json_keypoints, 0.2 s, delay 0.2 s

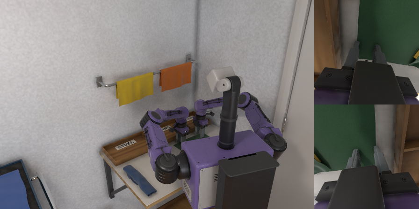R 623 -144 19, 0 0 -100, 94 33 0, 34. L 571 7 19, 0 0 -100, -94 -34 0, 34. Base. Camera -752 485 1001, 87 -22 -45, -26 -97 -3
{"right": {"points": [622.6, -144.3, 138.9, 597.3, -152.9, 18.9, 648.3, -134.8, 19.0]}, "left": {"points": [570.9, 6.7, 139.2, 545.0, -2.1, 19.3, 596.0, 16.2, 19.2]}, "base": [0.0, 0.0, 0.000]}

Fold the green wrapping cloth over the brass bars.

{"right": {"points": [622.8, -144.4, 132.6, 597.6, -152.8, 12.5, 648.6, -134.8, 12.7]}, "left": {"points": [571.1, 6.8, 131.9, 545.3, -2.1, 11.9, 596.3, 16.2, 11.9]}, "base": [0.2, 0.0, 0.000]}
